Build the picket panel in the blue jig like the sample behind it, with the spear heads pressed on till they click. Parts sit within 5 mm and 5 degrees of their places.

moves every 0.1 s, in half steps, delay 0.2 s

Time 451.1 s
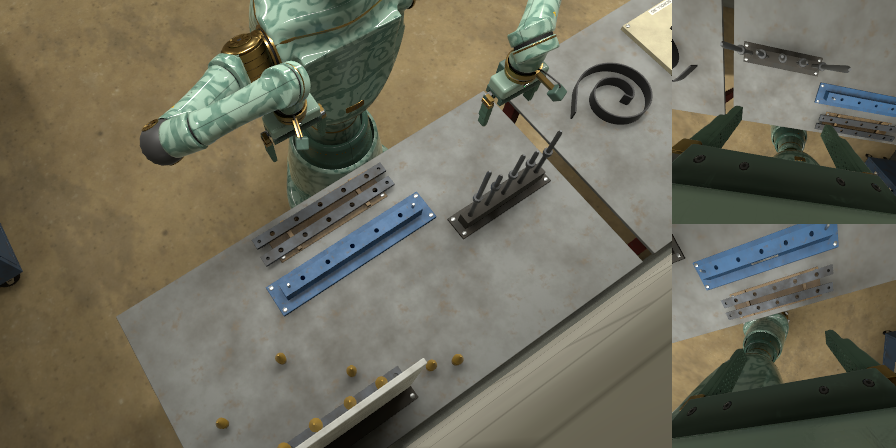C568 R462774402501600500414501448110e398749390 L576767418500600499415500447110e594730486

hold
B501497497
B504488491
B509475482
R494502494 L492498495 B513463473
B515454466
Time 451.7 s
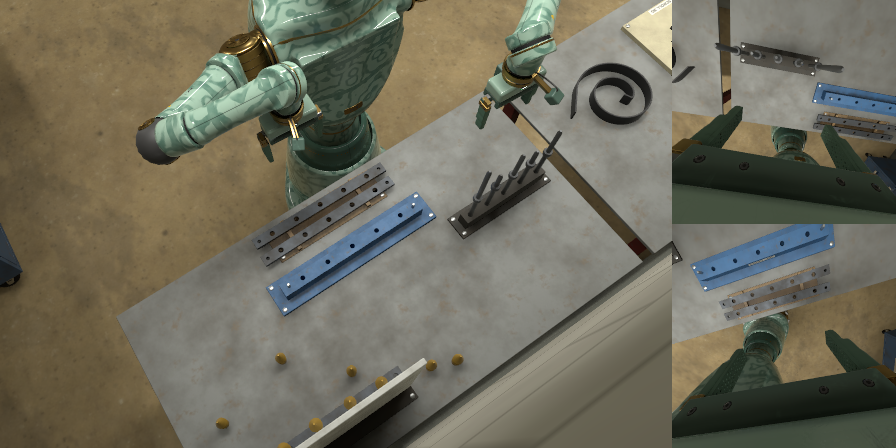C568 R456773399500600500413500451110e391748388 L571767412500600499413499450110e590730478

B517447461
L498498502 B519443458
B520440456
B519441456
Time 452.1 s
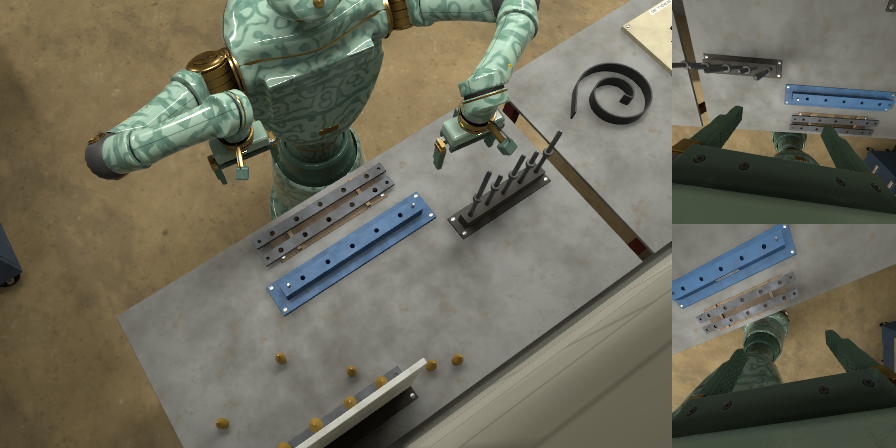C568 R428774384501600500408501461110e363748381 L543767383500600499408499460110e571730448

B518445459
B516451463
B513460470
B510470478
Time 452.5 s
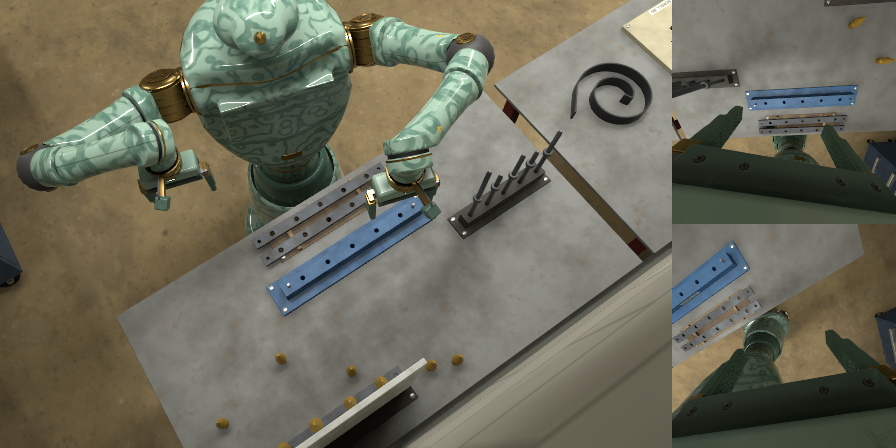C568 R396774371501600500404501473110e331749377 L510767356500600499404500472110e546730417

B507482487
hold
hold
hold
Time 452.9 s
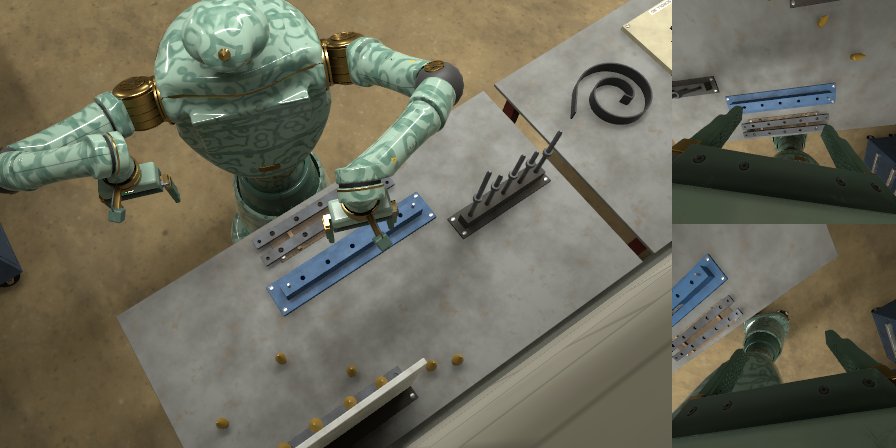C568 R384774368501600500403501477110e319749377 L497767348500600499403500476110e535730407

hold
hold
R498500500
hold
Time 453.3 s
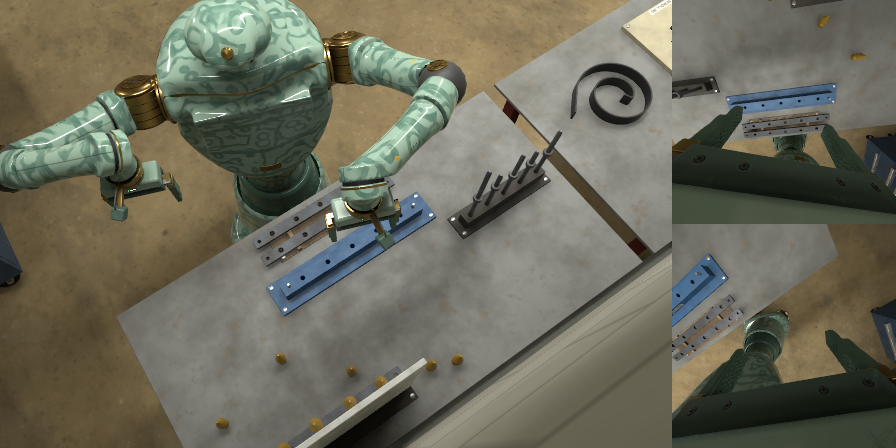C568 R384774368501600500403501477110e320748377 L498767348500600499403500476110e536730407

hold
hold
L508524499492500497500
L522552497482498495496
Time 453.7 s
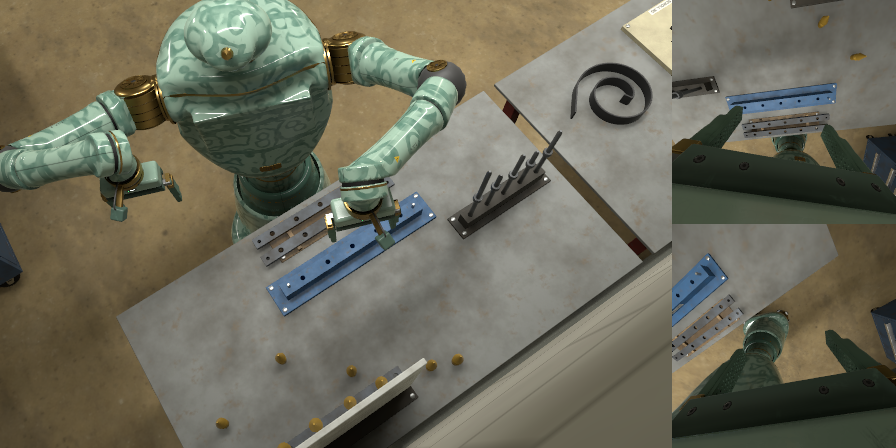C568 R385774368501600500403501477110e320749377 L498767348500600499403500476110e536730407

L535576490474496494500
L545588481469496492494
L552592471467498490500
L556586462467498492493
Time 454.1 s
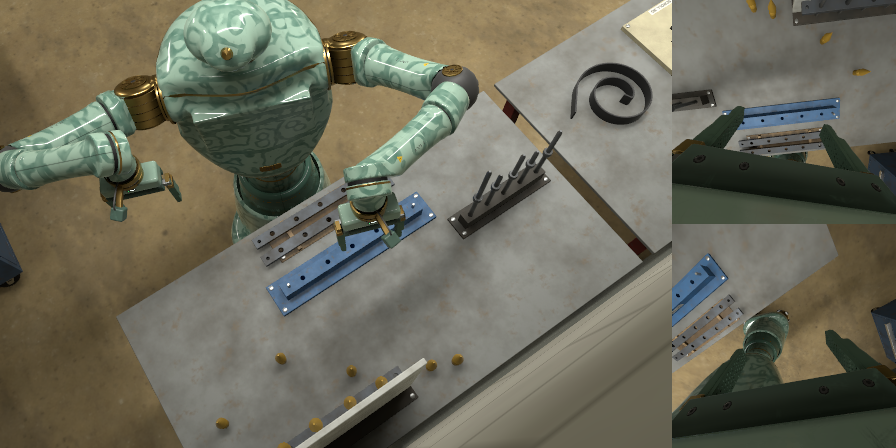C568 R385774368501600500403501477110e320749377 L505783346506598482403501474100e547741411

L559584456469498492500
L561580450469496492491
L563574446471496492500
L564570442473498492491
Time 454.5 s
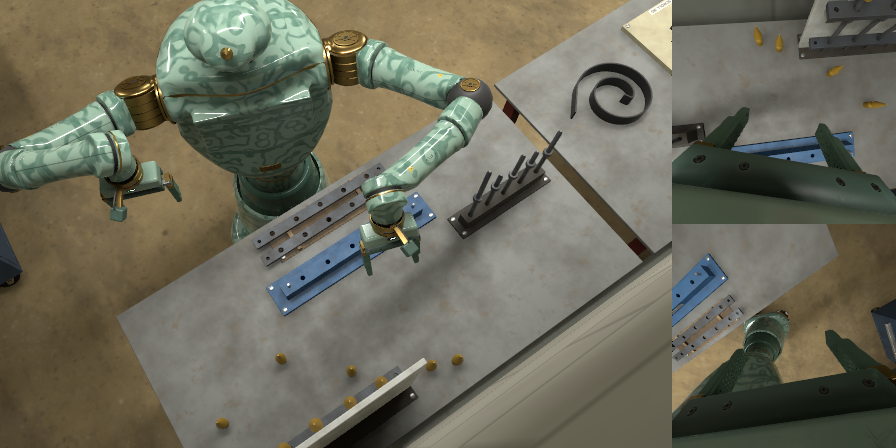C568 R385774368501600500403501477110e320749377 L517801336512591460404500472084e555756415

L566566438475498492500
L568564436475496492490
L568562434476496494500
L568560432476498494490
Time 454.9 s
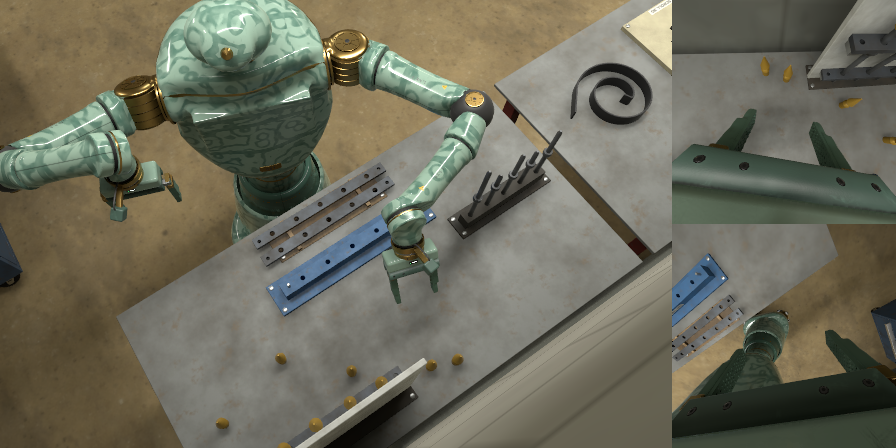C568 R385774368501600500403501477110e320749377 L533818322519580443405501470065e558769416

L566556432478498493500
L564552434480498493495
L553538447484498495500
L534524464490498497500
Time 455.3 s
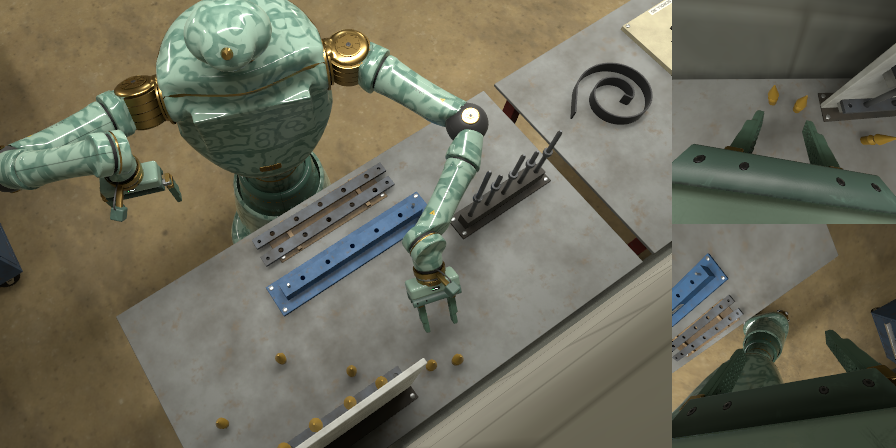C568 R385774368501600500403501477110e320749377 L546829309522571433405501469050e556778413

L519512481494498498500
hold
hold
hold
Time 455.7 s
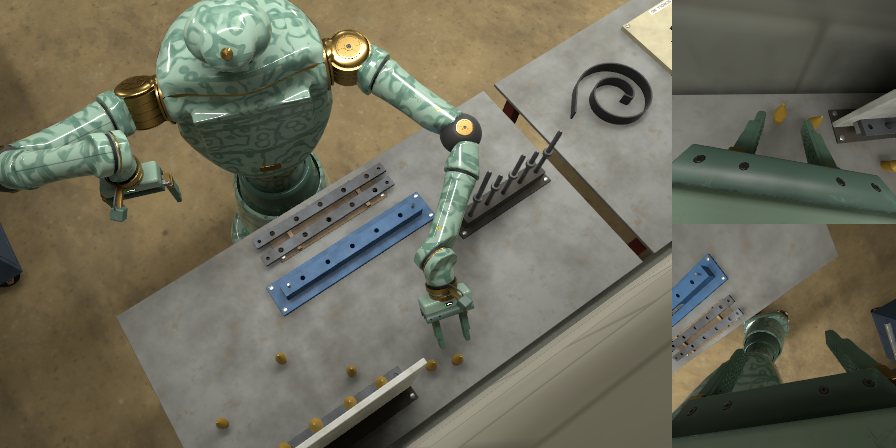C568 R385774368501600500403501477110e320749377 L551832304524567430405500468050e554781411

hold
L507520486500500500496
L514544469e474516472
L515562459e461524460
L517566457498500502500e451532457
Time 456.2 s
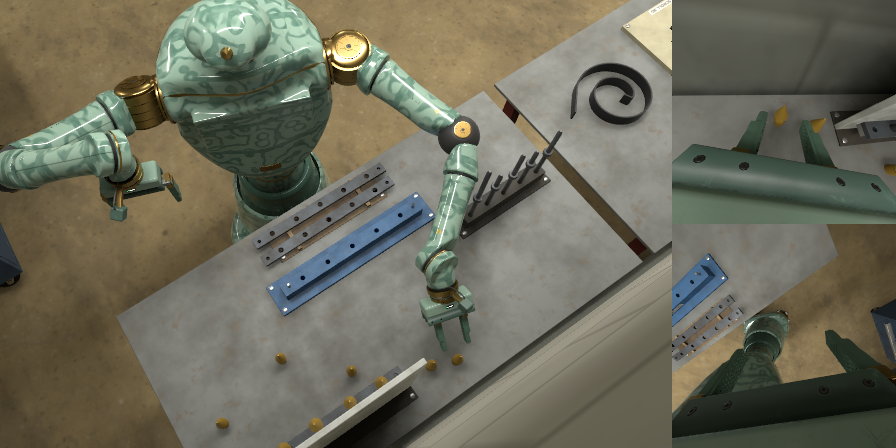C568 R385774369501600500403501477110e320749377 L552837301524567430405500468046e551783408

L512558465
L509540477
L503522490
hold
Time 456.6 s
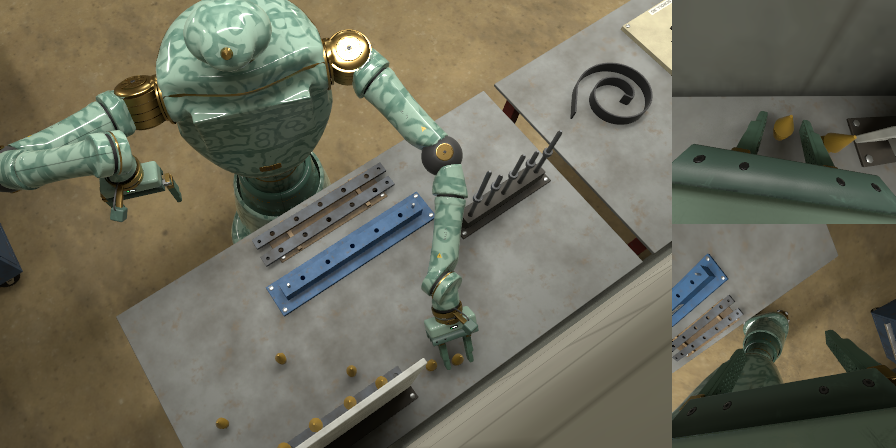C568 R385774368501600500403501477110e320748377 L555849293523567429405499468046e542790400

hold
L500496502500500500460
L500498500500500500460
L500498500500500500469
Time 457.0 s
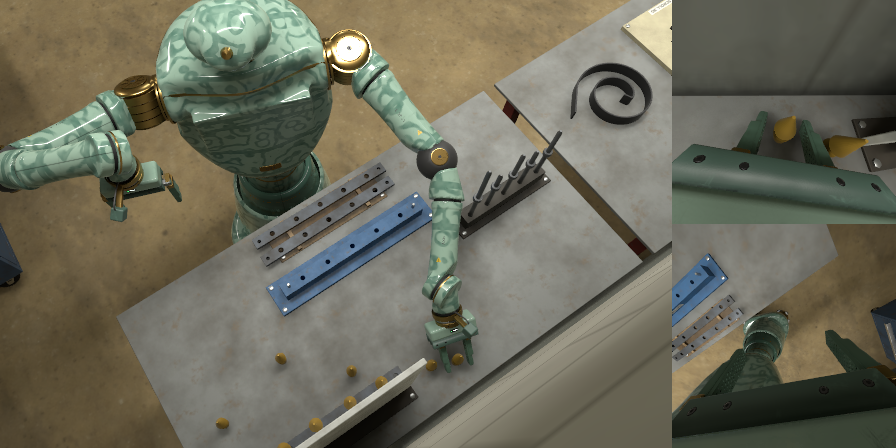C568 R385774368501600500403501477110e320748377 L555850293523567429405499468031e541790400

hold
hold
hold
L500476504
L503454510500498500500
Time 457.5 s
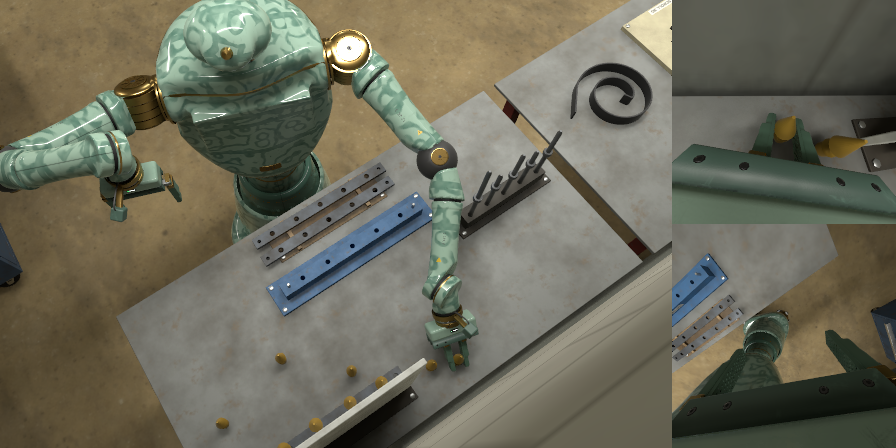C568 R385774368501600500403501477110e320748377 L555850293523567429405499468023e541790400

L504456532502494500500
L508470558500488500500
L515488583500480500500
L521498605500474500500e559492572
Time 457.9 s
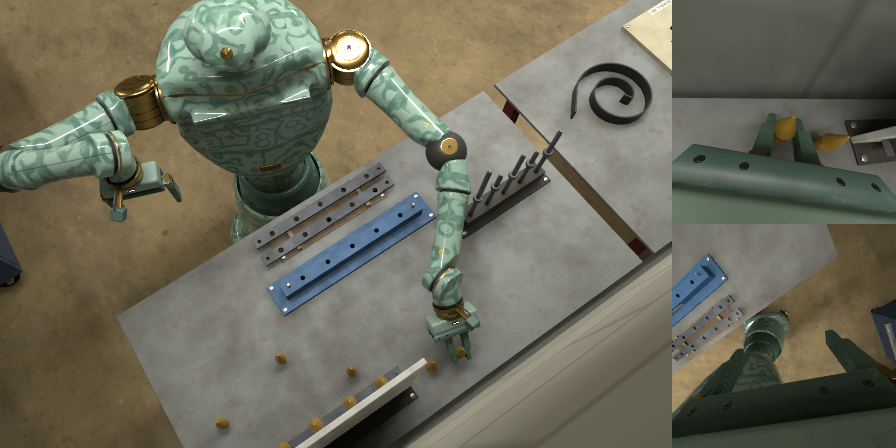C568 R385774368501600500403501477110e320748377 L556842299527567431407499463023e549786407

L527502610500472498500e551492573
L533504612500470500500e543496571
L539506610502468500500e534498566
L547506609502466500500e530496564
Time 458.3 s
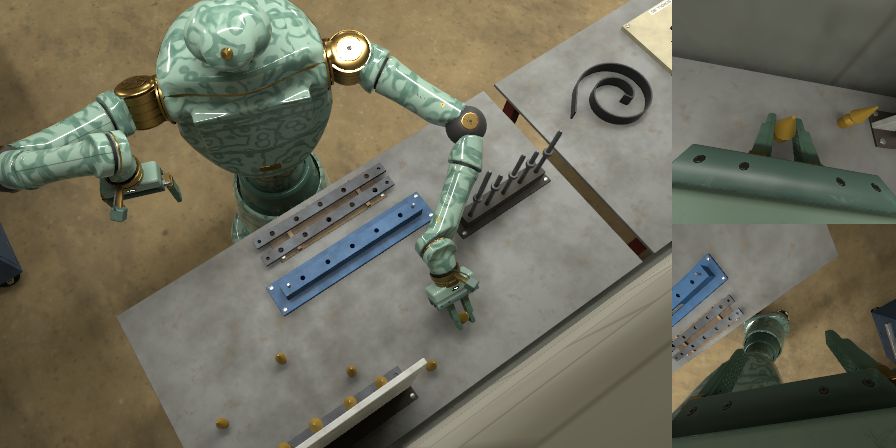C568 R385774368501600500403501477110e320748377 L561842322540567437416499445023e560785423

L557506603502464500500e524494559
L560506596502464500500e519494553
L551506575500470498500e513494539
L537504548500478498500
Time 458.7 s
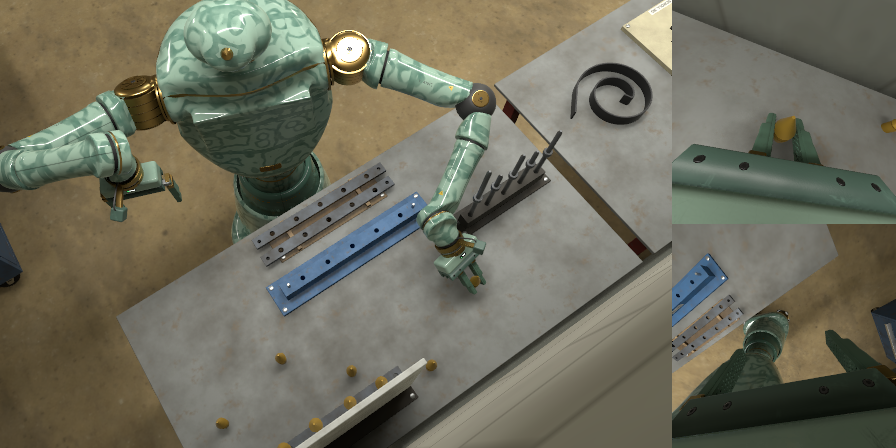C568 R385774368501600500403501477110e320749377 L572843344555567450433500426023e565783436

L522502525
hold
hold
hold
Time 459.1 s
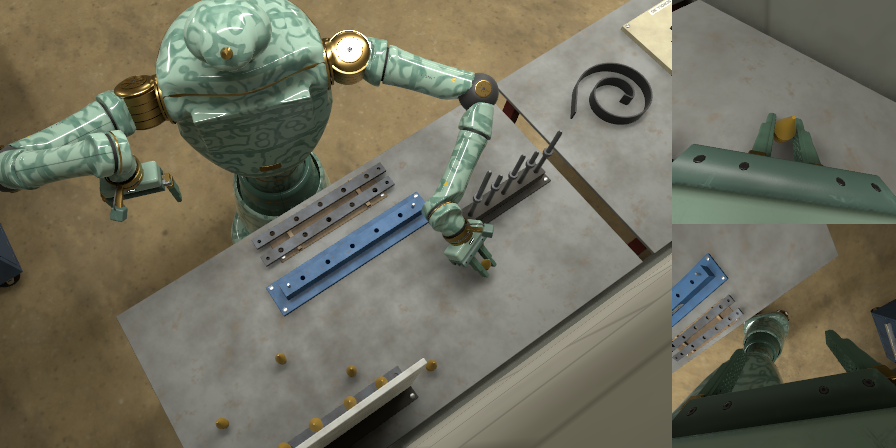C568 R385774368501600500403501477110e320748377 L577844351560567456440500420023e566783439

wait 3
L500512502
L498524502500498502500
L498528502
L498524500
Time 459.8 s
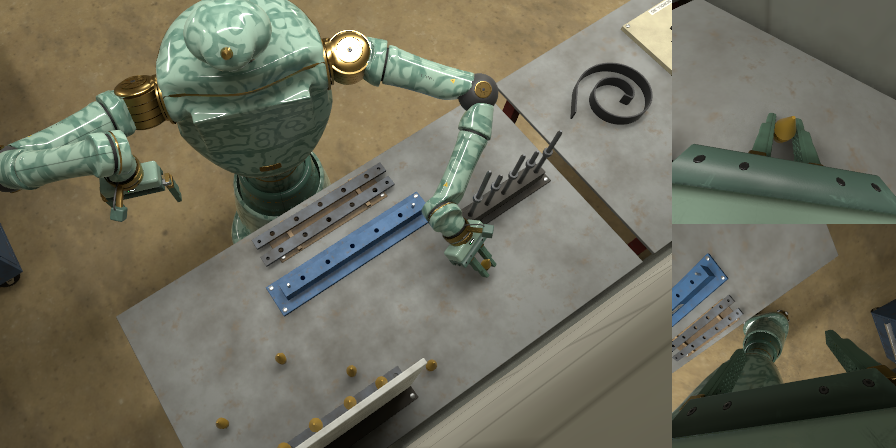C568 R385774368501600500403501477110e320748377 L577847351560567456441500419023e566784439

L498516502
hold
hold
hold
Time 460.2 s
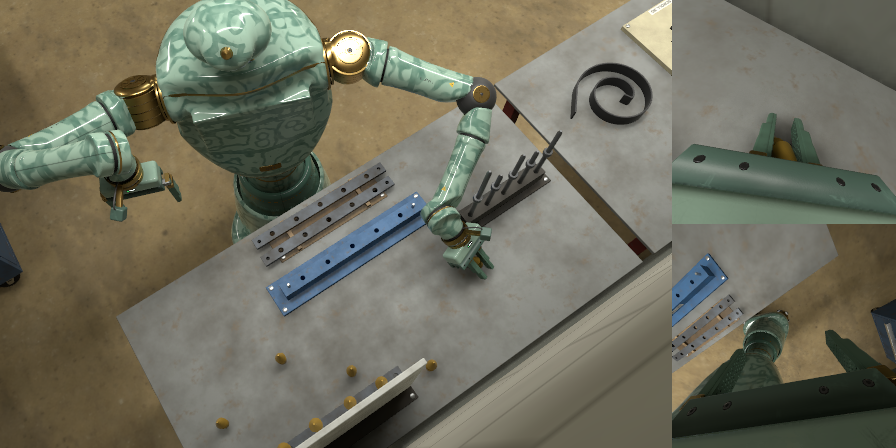C568 R385774368501600500403501477110e320748377 L577850351560567456441500419022e565785438

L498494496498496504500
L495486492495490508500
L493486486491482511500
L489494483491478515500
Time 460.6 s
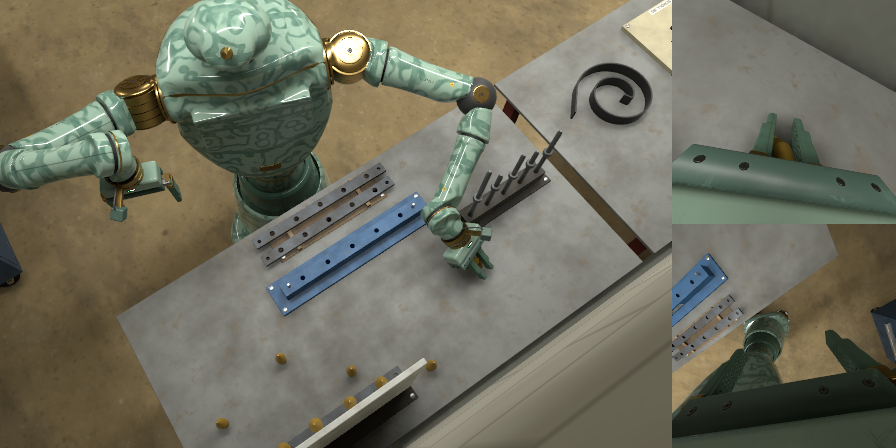C568 R385774368501600500403501477110e320748377 L577849350559568457444497417008e565785437

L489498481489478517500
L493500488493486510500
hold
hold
